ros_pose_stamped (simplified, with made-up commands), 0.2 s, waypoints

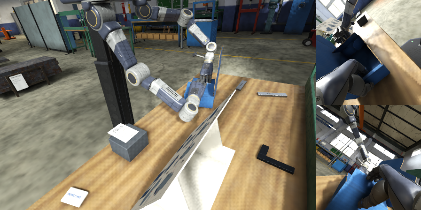R 496 -64 101, 1 84 -54, 0 54 84, 62, tips 15 0 126, 21 76 125, 4 79 125, -12 83 121, -28 77 109. L 498 164 38, 0 4 -100, 6 100 4, 4, tips 16 -35 124, 21 -54 125, 4 -54 125, -13 -52 121, -27 -51 109. Base. Camera 639 -867 521, -37 77 -53, 92 39 -8
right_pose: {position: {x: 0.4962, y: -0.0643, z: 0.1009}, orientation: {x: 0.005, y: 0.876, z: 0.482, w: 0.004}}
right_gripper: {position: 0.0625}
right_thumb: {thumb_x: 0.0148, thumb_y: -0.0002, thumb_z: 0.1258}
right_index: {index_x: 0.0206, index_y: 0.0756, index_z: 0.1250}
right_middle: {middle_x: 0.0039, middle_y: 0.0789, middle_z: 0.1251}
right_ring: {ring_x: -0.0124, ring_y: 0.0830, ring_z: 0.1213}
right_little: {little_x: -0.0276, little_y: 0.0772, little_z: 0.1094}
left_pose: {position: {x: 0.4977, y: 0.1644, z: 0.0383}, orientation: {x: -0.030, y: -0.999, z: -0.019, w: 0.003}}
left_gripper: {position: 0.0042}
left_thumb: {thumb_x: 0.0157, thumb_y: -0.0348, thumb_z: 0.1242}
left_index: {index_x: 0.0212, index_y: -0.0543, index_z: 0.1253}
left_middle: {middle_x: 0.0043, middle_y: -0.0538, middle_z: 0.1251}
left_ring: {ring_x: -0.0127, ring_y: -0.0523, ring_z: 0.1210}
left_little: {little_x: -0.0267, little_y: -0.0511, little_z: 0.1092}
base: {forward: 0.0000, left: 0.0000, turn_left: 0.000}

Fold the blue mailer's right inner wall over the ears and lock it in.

right_pose: {position: {x: 0.4959, y: -0.0640, z: 0.1009}, orientation: {x: 0.005, y: 0.876, z: 0.483, w: 0.004}}
right_gripper: {position: 0.0583}
right_thumb: {thumb_x: 0.0151, thumb_y: 0.0025, thumb_z: 0.1258}
right_index: {index_x: 0.0206, index_y: 0.0748, index_z: 0.1247}
right_middle: {middle_x: 0.0039, middle_y: 0.0774, middle_z: 0.1251}
right_ring: {ring_x: -0.0124, ring_y: 0.0828, ring_z: 0.1213}
right_little: {little_x: -0.0276, little_y: 0.0765, little_z: 0.1094}
left_pose: {position: {x: 0.4979, y: 0.1638, z: 0.0379}, orientation: {x: -0.029, y: -0.999, z: -0.018, w: 0.002}}
left_gripper: {position: 0.0000}
left_thumb: {thumb_x: 0.0163, thumb_y: -0.0577, thumb_z: 0.1152}
left_index: {index_x: 0.0205, index_y: -0.0456, index_z: 0.1220}
left_middle: {middle_x: 0.0040, middle_y: -0.0486, middle_z: 0.1224}
left_ring: {ring_x: -0.0119, ring_y: -0.0481, ring_z: 0.1190}
left_little: {little_x: -0.0270, little_y: -0.0512, little_z: 0.1089}
base: {forward: 0.0000, left: -0.0001, turn_left: 0.000}
